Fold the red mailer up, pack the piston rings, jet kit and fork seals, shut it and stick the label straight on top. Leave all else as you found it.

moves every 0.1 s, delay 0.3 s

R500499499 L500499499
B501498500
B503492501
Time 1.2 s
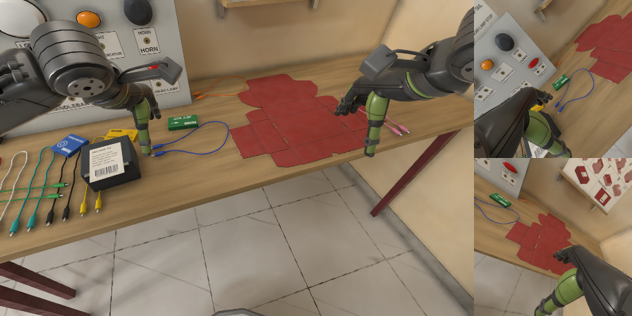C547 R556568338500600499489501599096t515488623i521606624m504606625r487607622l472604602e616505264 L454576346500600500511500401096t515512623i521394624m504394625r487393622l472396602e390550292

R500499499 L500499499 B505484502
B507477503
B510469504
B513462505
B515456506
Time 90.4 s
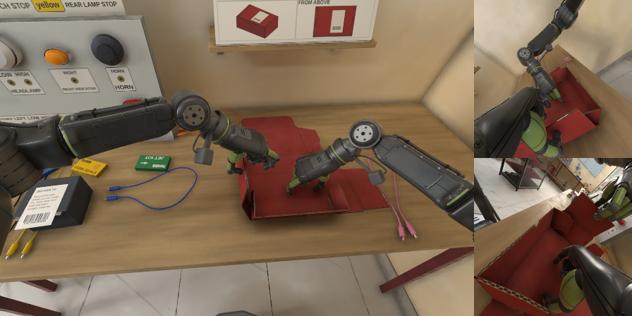C547 R549632346497600501401497489040t512510619i515588622m506544574r490540566l479540560e612586289 L512604342511599501401511488031t515485608i516422609m506457574r490460566l479461560e415558309

L480501542506500504500i501509497
Rt499498501 L486515546506501505500t500496500i500501501m500500499r500500499l500500499
L491525545505501505500t500486498i500507500m500500497r500500497l500500497e522510506
Rt499499500 L494531543504502505500t502477494i502514495e528512506
L494528537504502505500t502476493i503519492m500500497r500500497l501500497
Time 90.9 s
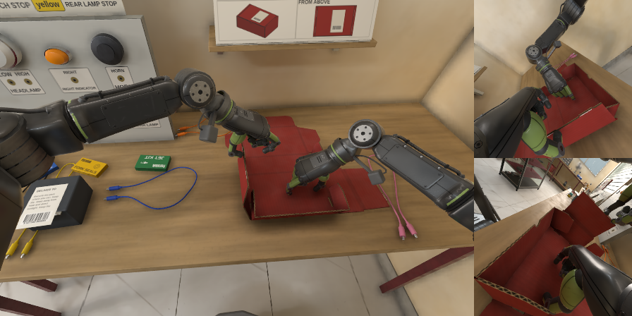C547 R549632346498600502401498490041t512510619i515588622m506544574r490540566l479540560e613585289 L509600354507600506401508489031t516486610i517426608m506457574r490460566l479461560e419555311

Rt500499501 L497517520t503479489i504518490m500500497r500500497l501500497
L499505506t500510501i498490504m500500502r500500502l500500502
Rt500499501i501502502 Lm500500502r500500502l500500502
Lm500500504
R500515496t499498501 Lr500500502l500500502
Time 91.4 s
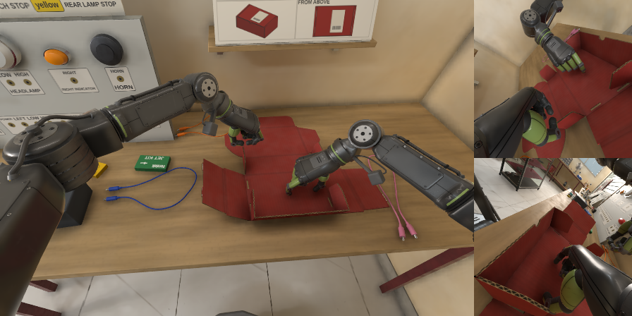C547 R549632346498600501401498489040t512511618i515589621m506544574r490540566l479540560e612586289 L505613374499599513400500492000t518459602i520445601m506457570r490460562l479461556e432561313

Ri501502501 L499503501t501497501i501505500
L499513502i501505500
L499522503t500496500i500505500
Rt499498501 L499526504t500497500i500503500
L499523504
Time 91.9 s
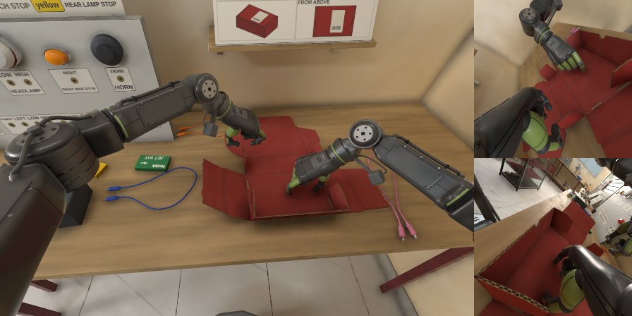C547 R549632346497600502401497489040t512511619i515588622m506544574r490540566l479540560e612586289 L505613374499599513400500492016t517475606i517431608m506457574r490460566l479461559e432561313

L500513502
Lt500500499i501504499r500500499l500500499
Rt499497501 Lt500502500i500501500r499500500l501500500
Lt500498499i501504499l500500499
Lt499500500i500501500l500500501
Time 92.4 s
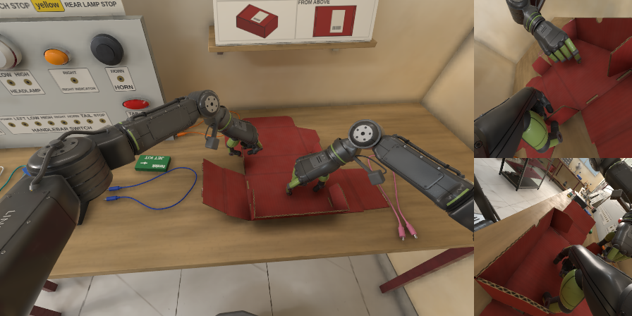C547 R549632346498600501401498490040t512511619i515588622m506544574r490540566l479540560e612585289 L505624375499599513400500492008t518469607i518437608m506457574r490460566l479461560e435568313

Lt500496500i501505500
Ri501503500 Lt500496500r501500500
Li500505500
Lt500497500i500505500
Lt500502500i500505500l500500499
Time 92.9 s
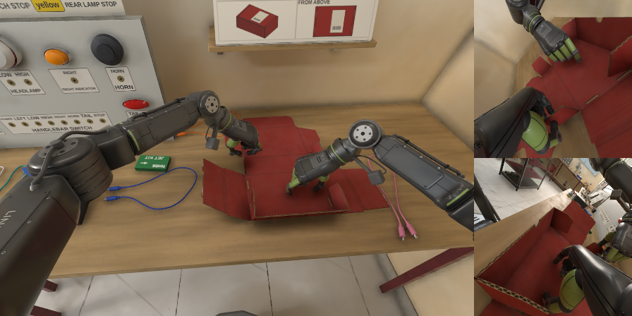C547 R549632346498600502401498490040t512510619i515588622m506544574r490540566l479540560e612585289 L505624375499599513400500492005t517469606i519441608m506457574r489460566l478461560e435568313

Lt500498498i500503498
Lt501489494i502509493m500500498r500500498l500500498
Rt499497501 Lt503480489i504515488m500500497r500500497l501500497
Lt503479487i504516488
Lt503479486i504518487m500500497r500500497l501499497
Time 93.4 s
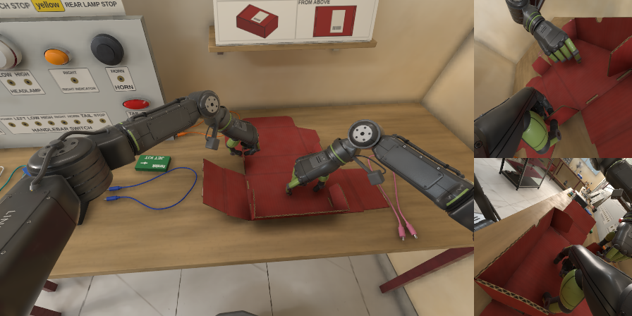C547 R549632346498600502401499490041t512510619i515588621m506544574r490540566l479540560e612585289 L505624375499599513400500492000t517466606i519448608m506457574r490460566l478461559e435568313

Lt503478486m500500497r500500497
Rt499496501 Lt503478485m500500497l500500498
Ri501503502 Lm500500497r500500497l500500498
hold
Lm500500497r499499497l500499498
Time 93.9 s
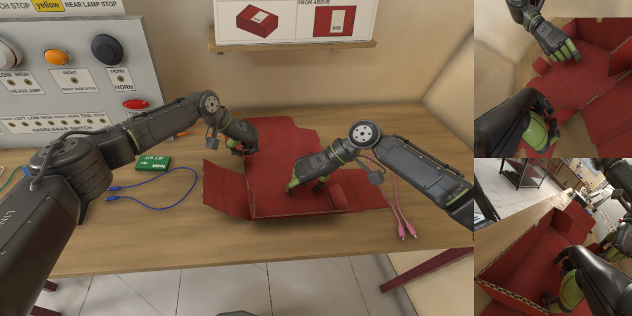C547 R549632346498600502401499490041t512510619i515588621m506544574r490540566l479540560e612585289 L505624375499599513400500492000t517464606i519450606m506455571r491460562l479460555e435568313

L499499499501500500500
L499495493502500500500m500500497l500499498
L500492487503500500500m500500497r500499499e482491499
Ri500504500 L501491483504500501500
R501515496 L501493480504500501500i505518484m500500497r500499499l500499499
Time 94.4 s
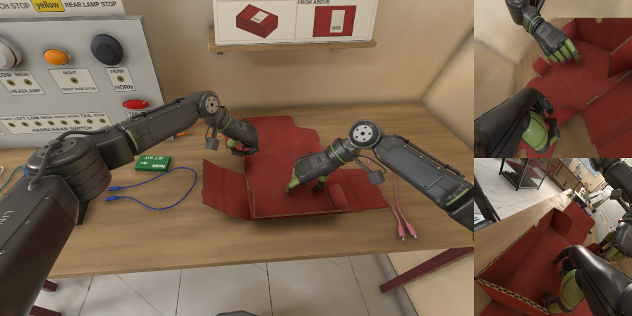C547 R549632346498600501401498489041t512510619i515587622m506544574r490540566l479540560e612585289 L505624375499599514400500492000t517463606i519449607m506455567r490459558l478459552e434568313

L502494479503500500500
L503496478503500500500
Rt499496500 L503499478503500500500r500499499
R502514498 L503502477503501500500
L503505478503501500500
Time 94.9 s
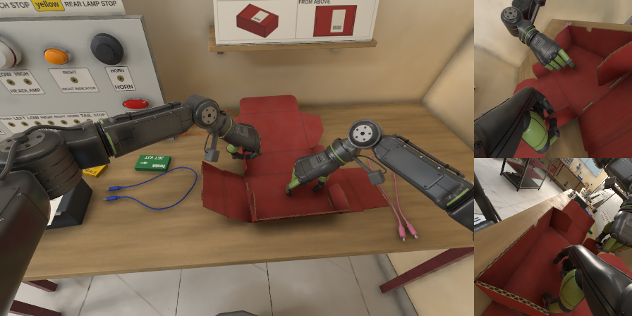C547 R549632345498600501401498489040t512510619i516588622m506544574r490540566l479540560e612585289 L506620367499597522400500492000t517463606i519449607m507455563r490458556l478458551e425563311

Rt500496501i498503501 L502508479502500501500
R501514498 L502512480502500501500e494497498
R501515498 L502514481503500500500
Rt501497501 L501516483503500501500
R502515499 L501516486502500501500
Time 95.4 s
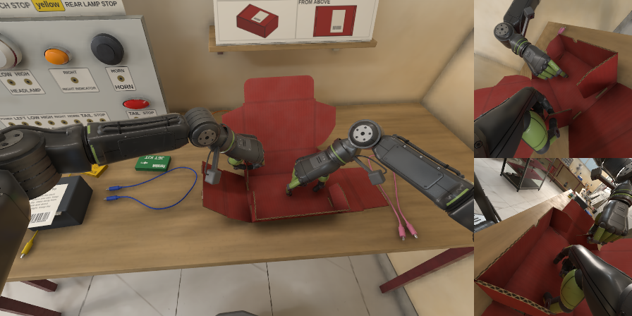C547 R549632345498600501401498489040t511510619i515588622m506544574r490540566l479540560e612586290 L507620357498596529400501492000t517463606i519449607m507455562r490457556l478458551e419561310

L501512493501500500500
Rt502498500
hold
hold
Rt503497501
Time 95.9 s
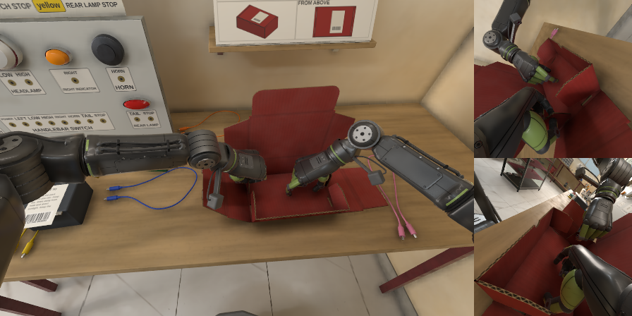C547 R549632346497600501401498488040t510511619i515588622m506544574r490540566l479540560e612586290 L508625351498594535400501492000t517463606i519449607m507455562r490457556l478458551e416562309

R501515499 L499507502
Ri500503500 L499508502
Rt503498501 L498509502
L498509503
R501516499 L498509503t503479487i505519484
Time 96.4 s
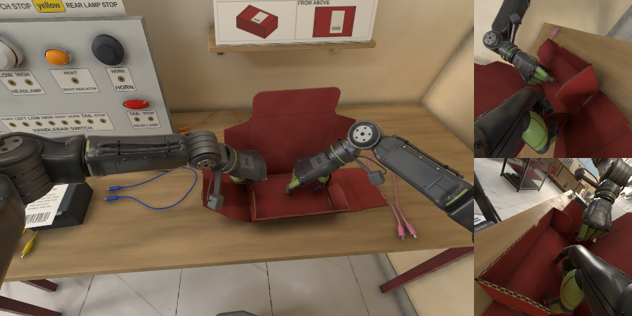C547 R549632346497600501401497488040t511510619i515588622m506544574r490540566l479540560e612586290 L508625351498594535400501492000t517463606i519449607m507455562r490457556l478458551e416562310

Rt504498501i500502501
L497508504
hold
Ri499502502
R501516498t504498501
Ri499501502 L498509504
hold
L497510504
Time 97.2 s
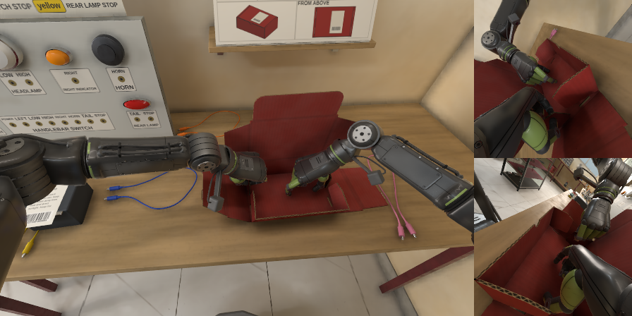C547 R549632346498600502401498488040t511511619i515589621m506544574r490540566l479540560e612586290 L508626350498594535400501492000t518463605i519449607m506455562r490457556l478458551e416563310

Rt505499501 L497511504
Rt505499500 Lt503479486i504519486
Ri500502500
Rt506498500
Rt505498501
Rt504498501
Ri499501501
Rt503499501
R500500502499500499500t505497504i499504504
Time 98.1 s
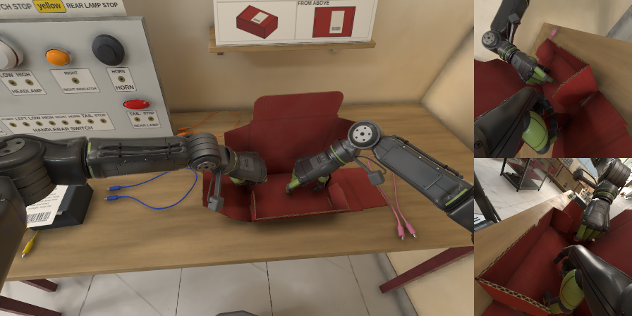C547 R549632346497600502401497488041t512511618i515589622m506544574r490540566l479540560e612586290 L509626351499594535400501492000t518463605i520449607m506455562r490457556l478458551e417563310

R501499500498500498500t507498505
R502494499t505500501i500501500
R507478498499501499500t503499499i501496498
R510462499499500502500t499498498i501496497
R514459497498499505500t497496499
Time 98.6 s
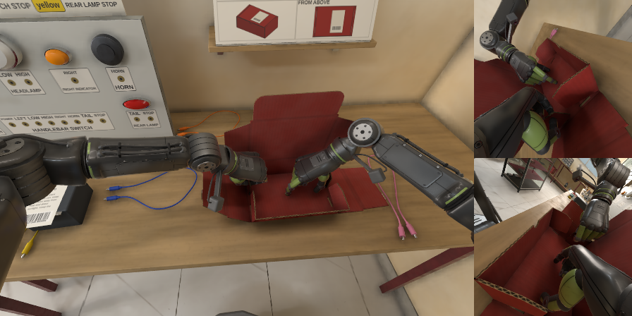C547 R549631345498600500401498488044t515509622i514593625m506544574r490540566l479540560e612586290 L509626350499594534400502492000t518463605i520449606m506455562r490457556l478458551e416563309

R518464495497498508500t497495503i500504503
R524473491497497511500t500494504i500504503 L497510501
R529482488497496514500
R533486486497496516500t500498501
R529489488497496514500
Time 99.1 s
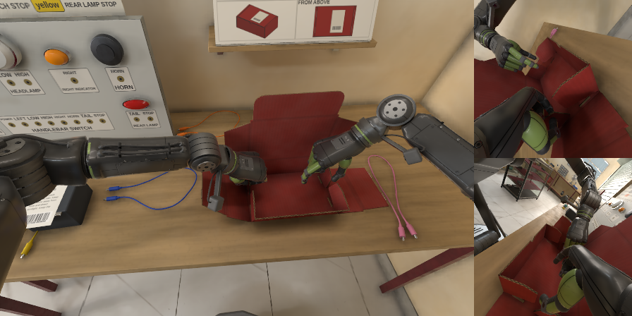C547 R557613343489599497402489486048t515505622i515591625m506544574r490540566l479540560e616579288 L508627350499594534400501492000t518463605i520449607m506455562r490457556l478458551e416563309

R516494494498497508500
hold
hold
hold
hold
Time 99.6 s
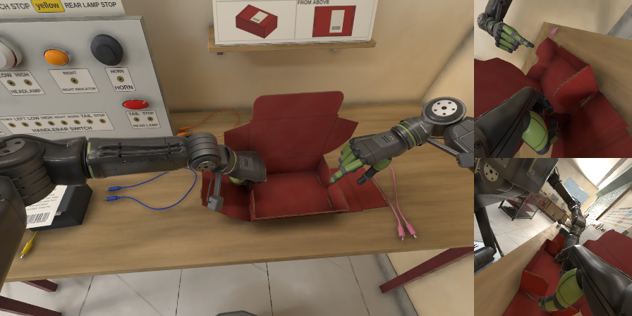C547 R569607337468595492407467481051t515502624i515592625m506544574r490540566l479540560e622576279 L508627350498594535400501492000t518463605i520449607m506455562r490457556l478458551e416563309

hold
Rt509505501i500505499m500500503
Rt537525498i503522494m499503521r500497508l500499502
Rt555552484i507535486m497538549r497515541l499500518
Rt546572465i508540478m497591537r493563552l490528542
Rt508577454i508527482m499600507r493597526l480572531
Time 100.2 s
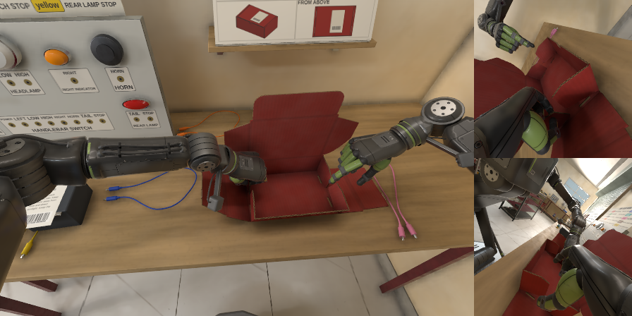C547 R569608337469595492407468481050t521504625i515595625m506543576r490540566l479540560e622576279 L508627350499594535400501492000t518463605i520449607m506455562r490457556l478458551e416563309

Rt484554465i505513489r495589489l482577507
Rt479528483i503505495m501523485l489551487
Ri501504496m501508492l499517489
R499500500t497502498i501504495m501506493r500504496l500507493
R500513498500499505500t498501499
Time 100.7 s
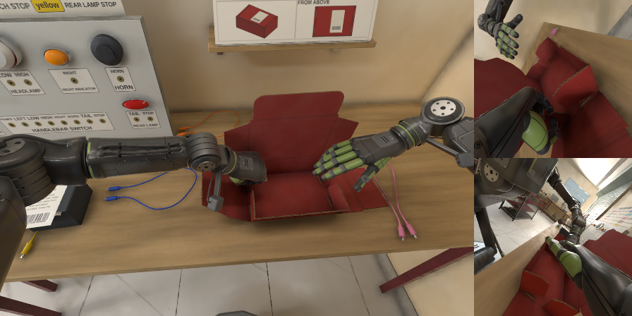C547 R569608337469595492407468481030t563598578i526639602m504646609r483637605l460610596e622576279 L508627350499594535400501492000t518463605i520449607m506455562r490457556l478458551e416563309

R500531496499497513500i500500499e496514497
R500540497499497516500i500499500
R500539499500497514500i500499500l500501499
R498533503500498509500i501503496
R496525508
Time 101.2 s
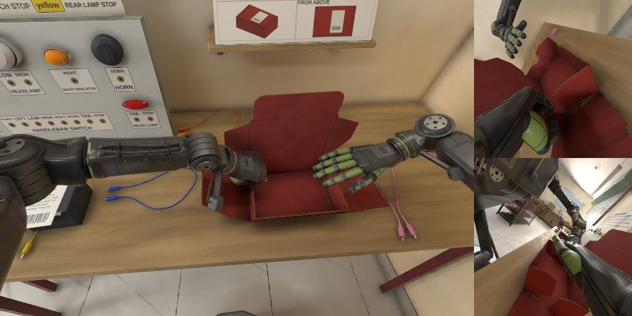C547 R569616336458590490412456479028t556604574i526641601m505653602r482645598l460622586e622579279 L508627350498594535400501492000t518463605i520449607m506455562r490457556l478458551e416563309

R496517513500499500500
R496512516i500504495
R496508517
R497508515499500499500t499500501
R498508510496500498500
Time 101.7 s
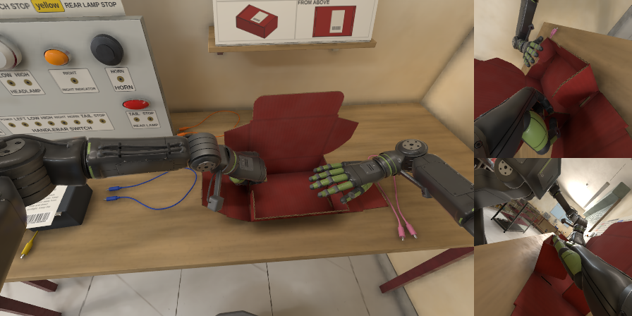C547 R568631340448584489419446477028t556604574i527640601m505653601r482645598l460623585e614589283 L508627350499594535400501492000t518463605i520449607m506455562r490457556l478458551e416563309

R498508504493500497500t499499502i500499500
R499508499491500496500t501499502i500503496
R500507497491500496500t501498503
R500506496494500497500t503498503
Rt504497503
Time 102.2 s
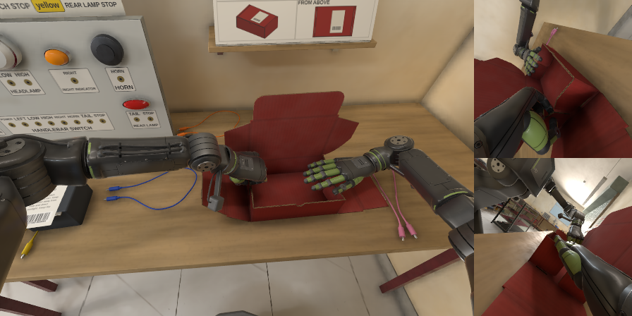C547 R567634345449584482418446481026t552606573i526639602m505653601r482645598l460623585e607591291 L508627350499594535400501492000t518463605i520449607m506455562r490457556l478458551e416563309

R500505498499500499500i500499500
Rt501498503i501503496l500499501
R499505499499500499500
Rt503497503
R500507498l500499501
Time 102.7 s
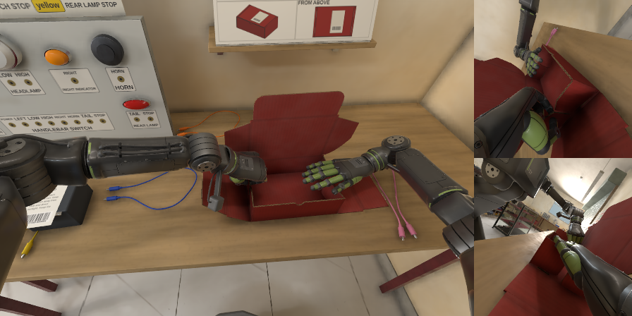C547 R567635344451584476417447485026t554605574i526639602m505653601r482645598l460623584e605591293 L508627351499594535400501492000t518463605i520449607m506455562r490457556l478458551e417563309

R500510498
R499512498t504497502i500499500
R500513498i500503496l500499502
R500514497t506496503i500503496
R500515497l499498502 L497511501
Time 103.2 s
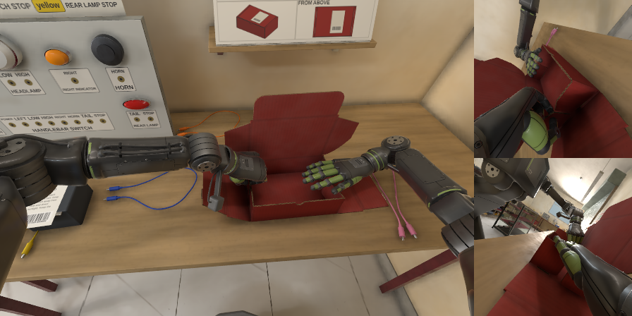C547 R567635345450584477417447485027t554605574i527641600m505653601r482645598l461623585e605591294 L509627351499594535400501492000t518463605i520449607m506455562r490457556l478458551e417563309

Rt506495504l499499501
Rt506495504l499499502
Rl499498502
Rt507494505
Rt506494505l499495506
Rl499495505
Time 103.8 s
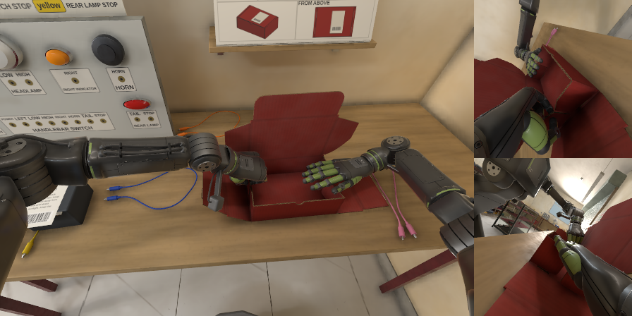C547 R567635345450584478417446484026t554606572i526640601m505653601r482645598l460625583e605592294 L509627351499594535400502492000t518463605i520449607m506455562r490457556l478458551e417564309

R501517496t507494505l498499500 L500501502500500500500t503480487i504518486
Rt509493505 L500503501t501490495i502509494
Rt509493506l498500499 L498506501499500501500t500500499i500500499
L497505500t500503500i500498500
L499502500498500501500
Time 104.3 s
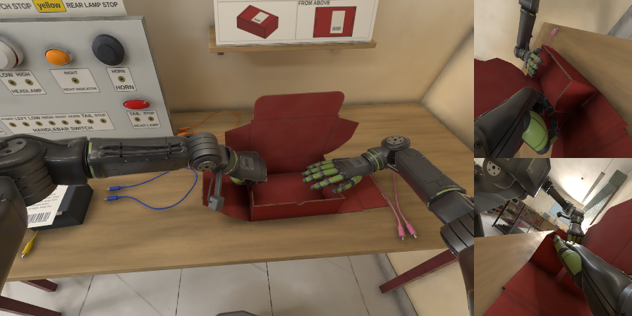C547 R567635345450584478417447484027t554605573i526640601m505653601r482645598l461621588e605591294 L509627351499594535400501492000t518463605i520449607m506455562r490457556l478458551e417563309

Rt506493507l499498502 L500492499496499501500i500498500
Rt505493507 L500481498493498501500t500504500i499494500m500500501r500500501
L504473499489497500500t499514501i498481500m500501505r500503503l500501501
Rt505493507 L508473501486498499500t498518504i497476502m500501506r500502506l501502505
Rt504493507 L510477505485499499500t498514502m500500506r500501504l500502504
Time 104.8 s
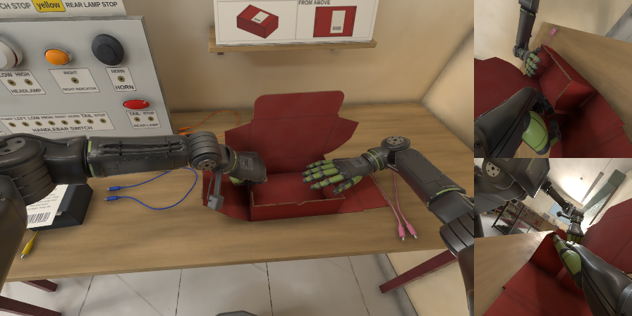C547 R567635345450584477417446484028t556604573i526640601m505653601r482645598l460622585e605591294 L508626350497595532400500491000t518466605i519447607m506455562r490457556l478458551e417562309

L510484511486499499500m500500506r500500506l501502506
Rt505493507 L507490518489500499500t500502500m500500505
R500516495t506493507 L503495525493500499500t500502501i499498501m500501504r500500504l501500504
Rt506493507l500499502 L498495519496499498500t499505506i499495507l500500502
R500516494 L493491506497499497500i499495507l500500502e495498499
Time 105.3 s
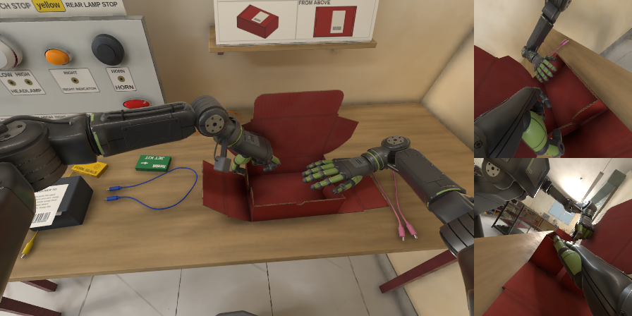C547 R567635345450584477417446484028t554604574i526640601m505653601r482645598l460622585e605591294 L512614351498600508401499488031t516484607i516422608m506456570r490460562l478460556e423558312

L485484489499498495500m500500501l499500502e473494493
Rt503495506l501499502 L480478472501496493500t500502502e455492486
Rt502495506 L475478466502495491500t500501502e448494480
Rt501496505 L472480468502494490500e448497475
Rt502496505l499499501 L470483475502492489500t500502503i500498503l500500499e450499471
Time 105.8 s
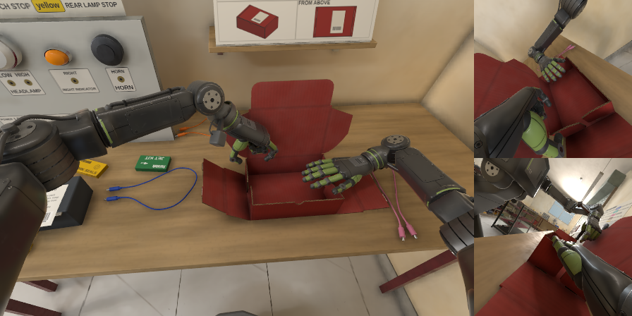C547 R567635345450584478417446484030t557602575i526640601m505653601r482645598l460623585e605591294 L510609354503600500401503487038t515489613i515416615m506457574r490460566l479461560e423558311

R500515495t501496505 L467486481502491488500e452503466
Rt501497505 L464488486502490488500t500501502e455506462
L463489489503489487500e458505458
R500515495t500497505l499498502 L473493493502492490500e472505468
Rt499497505 L489497497501496496500e488504485
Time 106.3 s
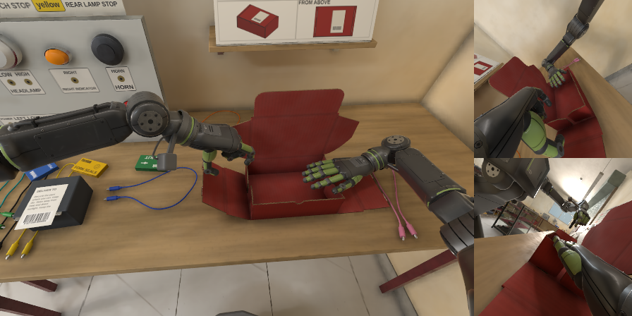C547 R567635345450584477417446484028t554604575i526641601m505653601r482645598l461624584e605591294 L495598340522597507406523475042t515492617i515414618m506456574r490460566l478461560e395557297

R500515497l499498502 Le499502498
R500516497l499498502
hold
Ri500499500
Ri500503496l500498502
